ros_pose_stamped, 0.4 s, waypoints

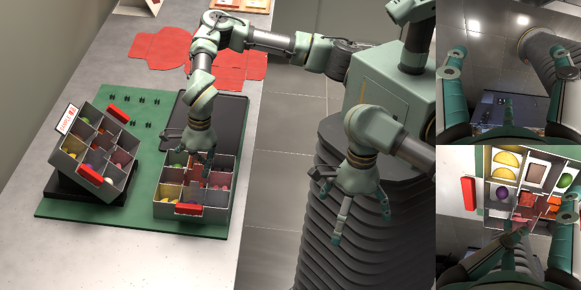R 506 -232 145, 0 0 -100, -85 -53 -1, 84, tips 0 33 130, 87 50 138, -15 8 156. L 419 235 310, 0 0 -100, 0 -100 0, 142, tips 0 82 147, 71 -41 147, -71 -41 147. Base. Camera 1261 944 1259, -46 -66 -59, -84 54 4
right_pose: {position: {x: 0.5058, y: -0.2319, z: 0.1448}, orientation: {x: -0.874, y: 0.486, z: -0.001, w: 0.003}}
right_gripper: {position: 0.0844}
right_thumb: {thumb_x: 0.0000, thumb_y: 0.0335, thumb_z: 0.1301}
right_index: {index_x: 0.0865, index_y: 0.0499, index_z: 0.1379}
right_middle: {middle_x: -0.0154, middle_y: 0.0080, middle_z: 0.1557}
left_pose: {position: {x: 0.4189, y: 0.2351, z: 0.3101}, orientation: {x: -1.000, y: -0.001, z: 0.001, w: 0.000}}
left_gripper: {position: 0.1421}
left_thumb: {thumb_x: 0.0000, thumb_y: 0.0820, thumb_z: 0.1466}
left_index: {index_x: 0.0711, index_y: -0.0411, index_z: 0.1465}
left_middle: {middle_x: -0.0711, middle_y: -0.0410, middle_z: 0.1465}
base: {forward: 0.0000, left: 0.0000, turn_left: 0.000}

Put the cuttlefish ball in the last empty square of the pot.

right_pose: {position: {x: 0.4387, y: -0.3424, z: 0.1496}, orientation: {x: -0.733, y: 0.680, z: 0.003, w: 0.032}}
right_gripper: {position: 0.0854}
right_thumb: {thumb_x: 0.0000, thumb_y: 0.0335, thumb_z: 0.1300}
right_index: {index_x: 0.0913, index_y: 0.0523, index_z: 0.1334}
right_middle: {middle_x: -0.0149, middle_y: 0.0082, middle_z: 0.1549}
left_pose: {position: {x: 0.4182, y: 0.2338, z: 0.3106}, orientation: {x: -1.000, y: -0.001, z: 0.001, w: 0.001}}
